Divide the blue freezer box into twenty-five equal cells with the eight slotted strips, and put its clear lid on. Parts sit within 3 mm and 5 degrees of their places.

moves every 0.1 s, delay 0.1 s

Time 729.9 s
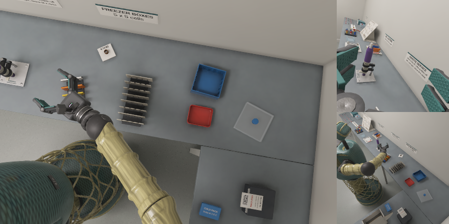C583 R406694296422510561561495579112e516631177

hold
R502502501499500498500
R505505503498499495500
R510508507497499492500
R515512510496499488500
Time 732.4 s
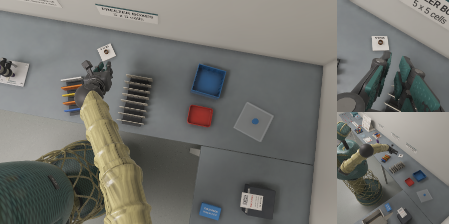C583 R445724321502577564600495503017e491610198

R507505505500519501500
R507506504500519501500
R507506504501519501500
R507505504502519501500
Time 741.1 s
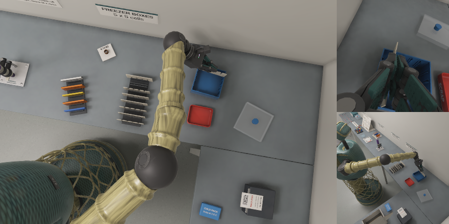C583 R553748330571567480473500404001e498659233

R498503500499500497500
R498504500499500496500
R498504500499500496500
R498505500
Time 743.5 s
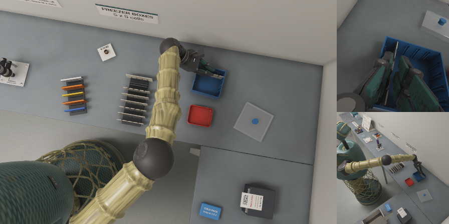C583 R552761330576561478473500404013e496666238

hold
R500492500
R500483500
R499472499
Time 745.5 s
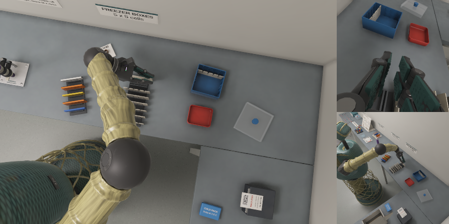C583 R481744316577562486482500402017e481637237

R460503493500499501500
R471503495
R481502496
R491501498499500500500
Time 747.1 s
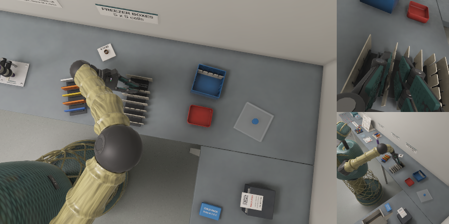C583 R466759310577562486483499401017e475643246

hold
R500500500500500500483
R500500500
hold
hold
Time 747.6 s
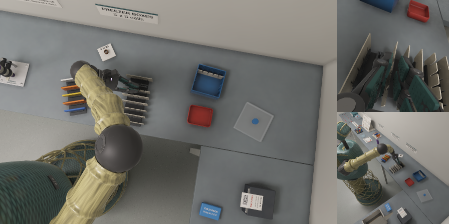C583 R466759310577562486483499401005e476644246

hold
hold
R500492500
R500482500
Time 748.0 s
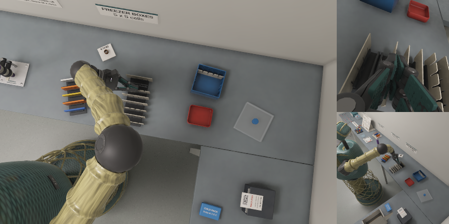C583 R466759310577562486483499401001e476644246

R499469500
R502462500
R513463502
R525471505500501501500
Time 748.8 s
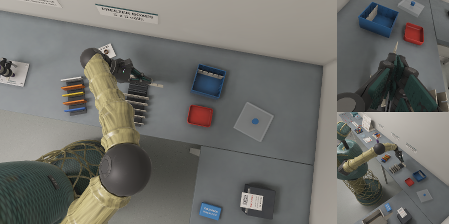C583 R485740314575564484480499402001e482633235

R553500510501501501500
R554501510501501501500
R554502510500502501500
R553502510500502501500
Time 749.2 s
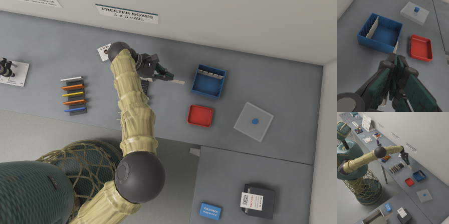C583 R508740318573566482477499403001e489637230

R553503511501501500500
R552505510501501500500
R549506509501501501500
R543507509501501501500
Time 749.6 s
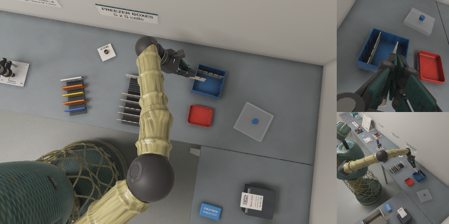C583 R531742323572567480474499404001e495644229

R532505506
R520504504
R509501503
R502500501500500500500
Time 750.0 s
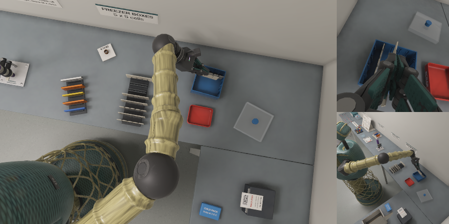C583 R543744325571567480473499404001e498651229

hold
hold
R505502499
R512504498
R515506498501501500500
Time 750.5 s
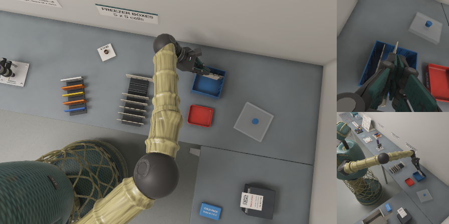C583 R544744325571567479473499404001e498652229

R513507498
R508507498
R504506499
R503504499
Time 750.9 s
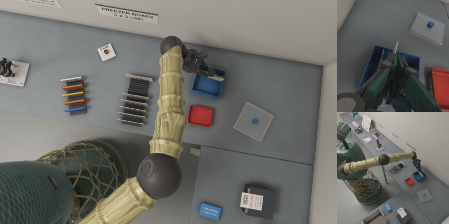C583 R550747324571568479472500404001e500654229

R502503499
R502501499
R502500500
hold
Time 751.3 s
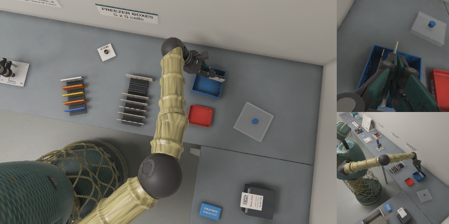C583 R551749324571568479472500404001e501655228

R500500500
hold
hold
R499501500499500498500
R498503500499500497500
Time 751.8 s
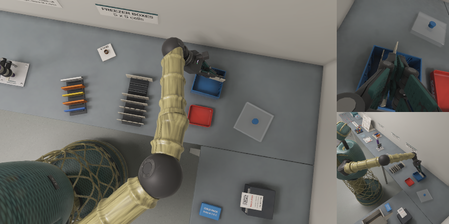C583 R551749324571567479472500404001e501655228

R498504501499500497500
R498504501499500497500
R498504500499500497500
R498506500
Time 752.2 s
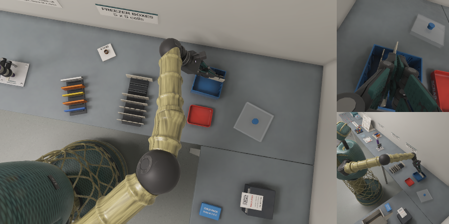C583 R550750324574564478472500404001e499656231

R499509500500500498500
R500512500
R500514500
R499515500
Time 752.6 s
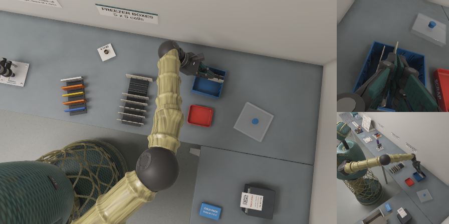C583 R550755324576562478472500404001e499658232

R499513500
R500510500
R500506500
R500503500
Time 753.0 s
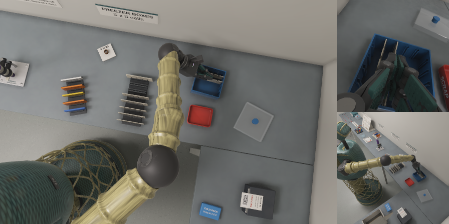C583 R550760324575562478472500404001e499662233

hold
hold
R500501500500500500510
R500501500500500500507
hold
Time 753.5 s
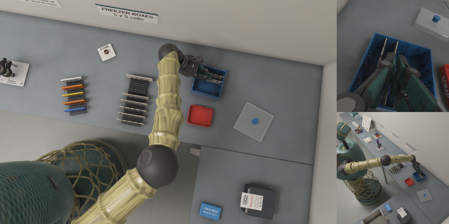C583 R550761324575562478472500404013e499663234

hold
hold
hold
hold
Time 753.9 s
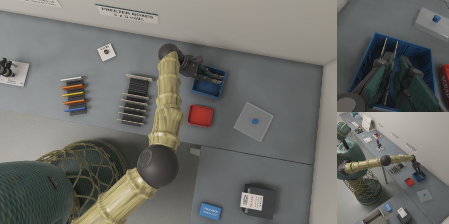C583 R550761324575562478472500404013e499663234

hold
R500491500
R500481500
R498470499
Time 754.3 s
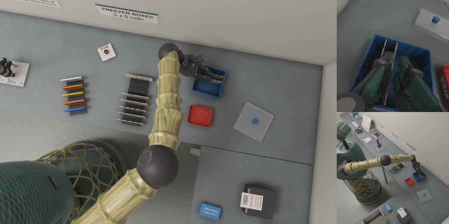C583 R550758324576562478472500404013e499662233

R493465497
R477472492500499501500
R460484486500498501500
R451492482
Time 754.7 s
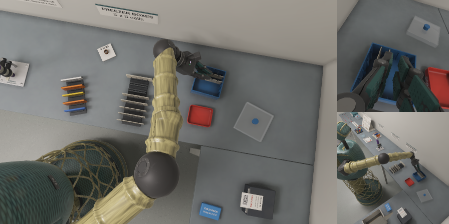C583 R543746322575562479473500404013e498652229

R449494482499499500500
R449496482499499500500
R449498481500499500500
R449498481500499501500
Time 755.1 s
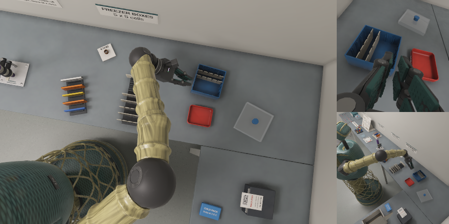C583 R522743314576562482476500403013e496641226

R448499481499499501500
R448500482499499501500
R448502482499499500500
R449502481500499500500
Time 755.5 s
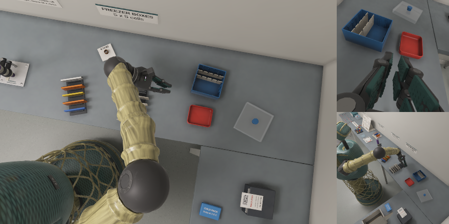C583 R499743305576562484479500402013e492635225

R449503481500499501504
R448503482499499501500
R449504482499499501500
R453504483500499500500
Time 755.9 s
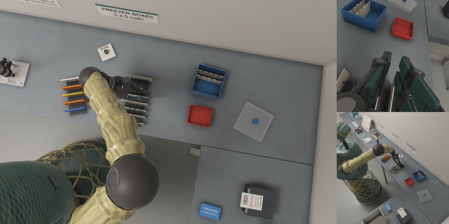C583 R477744297577563486481500402017e486631228

R458504485500499500500
R469503489
R479502493499500501500
R490502496
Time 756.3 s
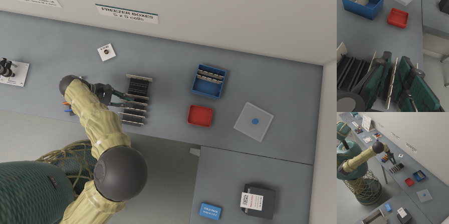C583 R462745291577562487483500401017e480629233

R497501499
hold
hold
R501505498
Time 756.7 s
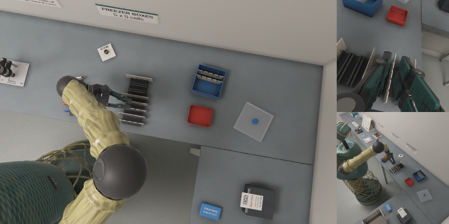C583 R460745291577563487483500401017e479629234

R502511496
R503517495
R503520495
R502520496
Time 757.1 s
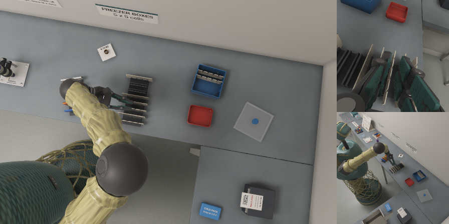C583 R461751289576563486483499401017e480632235

R501519497
R500516499
R500512500
R500507500
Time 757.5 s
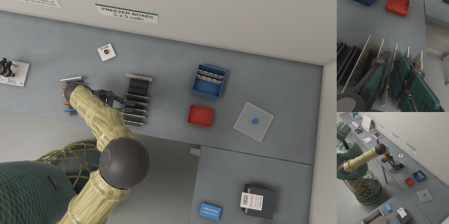C583 R462758288577563486483499401017e481637238

hold
hold
R500500500501500500483
hold
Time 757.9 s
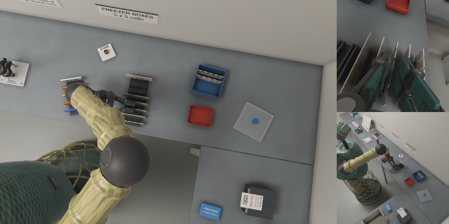C583 R462759288576563487483500401017e481638239

R500500500500500500500
hold
hold
hold
R500492500
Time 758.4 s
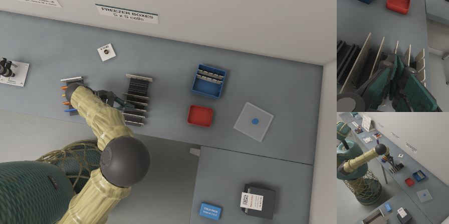C583 R462760288576563487483500401001e481638239

R500482500
R500471499
R501464500
R509463504
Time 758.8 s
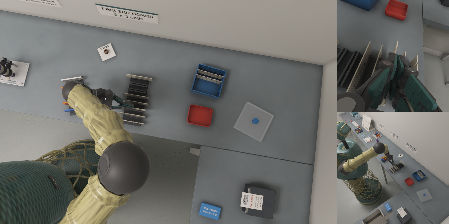C583 R462750288576563487483500401001e481633235

R520468508500501500500
R534482513500502501500
R545494518500502501500
R549501520500501501500
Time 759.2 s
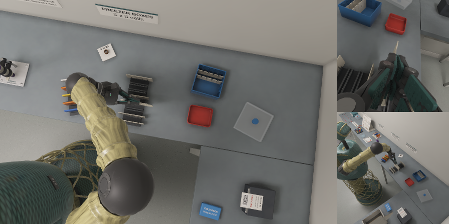C583 R473739292575564485481500402001e484626227

R549501520501501501500
R548500520501501501500
R549500519501501500500
R549501520501501500500
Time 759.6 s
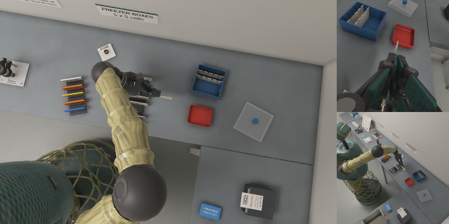C583 R494740301574566483478500402001e490629223

R549501520501502501500
R549501520
R549503519501501501500
R549505519501501501500
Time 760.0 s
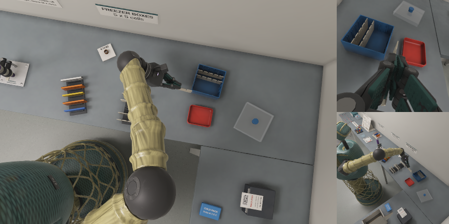C583 R515740310572567482476500403001e495635222

R548506520501501500500
R544506519501501500500
R538506516500501500500
R528504512
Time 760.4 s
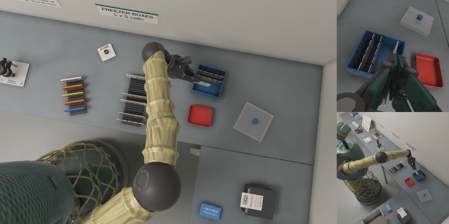C583 R535743318570568480473500404001e499644224

R517503508501500500500
R508502504
R502501501
hold
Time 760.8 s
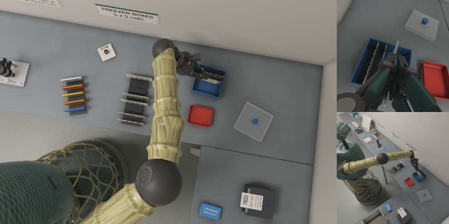C583 R542744321570568480472500404001e500648225

hold
hold
R505502498
R511504496
R514506494
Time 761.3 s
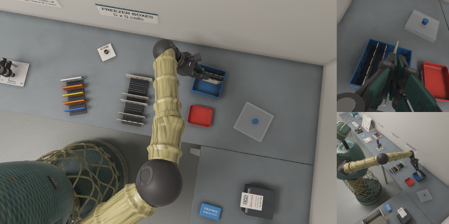C583 R544744320570568480472500404001e500649225

R512507495
R508507497
R504506498
R503505499
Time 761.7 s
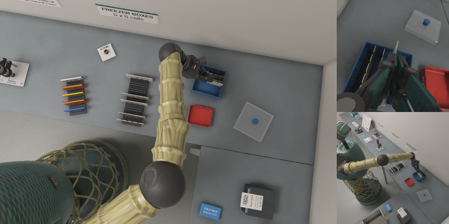C583 R548748318570568480472500404001e502651224

R502503499
R502501499
R502500499
hold
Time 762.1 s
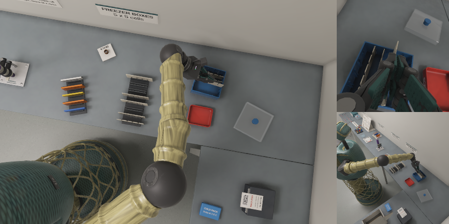C583 R549749318570568480472500404001e503652224

hold
hold
R499501500499500498500
R499502500499500497500
R498503501499500497500
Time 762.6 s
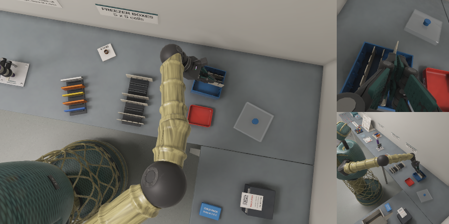C583 R549749318571568480472500404001e503652224

R498504501499500497500
R498505500499500497500
R498506500
R499509500500500499500
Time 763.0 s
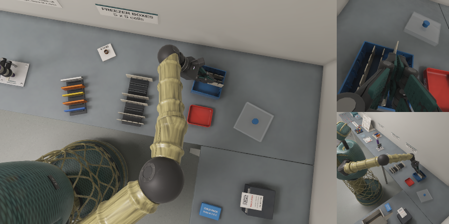C583 R549751318574564479472500404001e501653226

R500512500500500499500
R500514500
R499515500
R499513500
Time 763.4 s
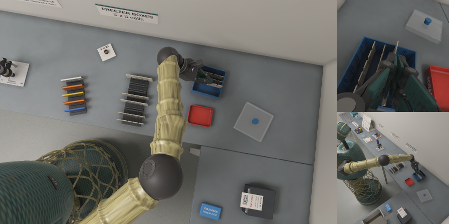C583 R549756318575563479472500404001e501656228

R500510500
R500506500
R500503500
R500501500
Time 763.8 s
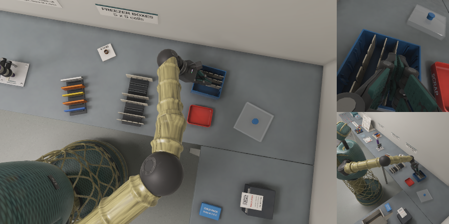C583 R548760318575563479472500404001e501659229

hold
hold
R500501500500500500510
R500501500500500500507
hold
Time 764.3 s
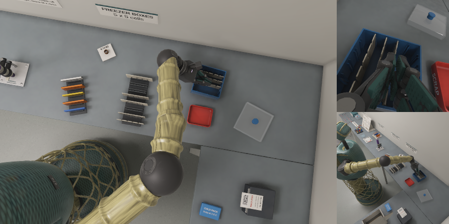C583 R548761318575563479472500404013e501659229

R500499500
hold
hold
hold
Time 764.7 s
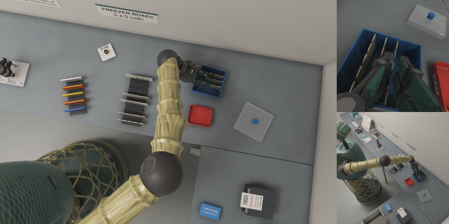C583 R548761318575563479472500404013e501659229

R500491500
R499481500
R497468499
R492463496500499500500
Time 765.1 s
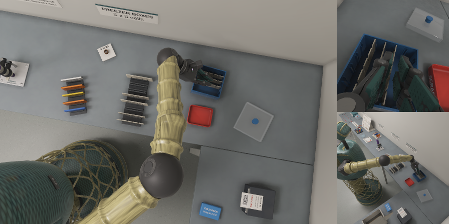C583 R548755318575563479472500404013e501656228

R476472489
R459486481500499500500
R450494478499499500500
R449495477499499500500
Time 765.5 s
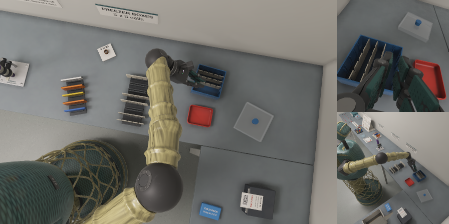C583 R536745312575563481475501403013e500645223

R449496477499499500500
R449497476500499501500
R449499476500499501500
R449500476499499500500
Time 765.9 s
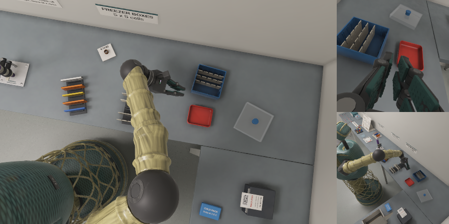C583 R514743302576563483477501403013e497635220

R448500477499499500500
R448501477
R448502477500499501500
R449503477499499501504
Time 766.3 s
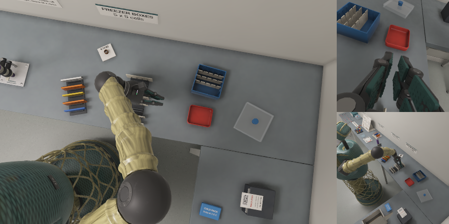C583 R492743292576563484479501402013e493629220

R449503477499499500500
R449504477499499500500
R452504479e488500513
R458503481500499501500
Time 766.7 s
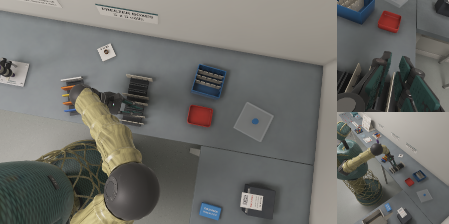C583 R470744282577563486482500402017e486626224

R468503486
R478502490
R489502495
R497502499499500500500
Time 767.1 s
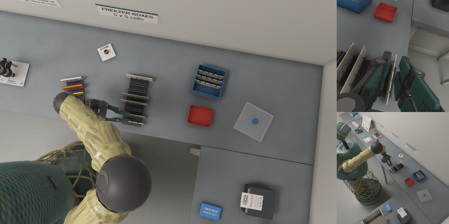C583 R458745276576563487483501401017e482626228

R500501500
hold
R500500500
R501505498
R502511496
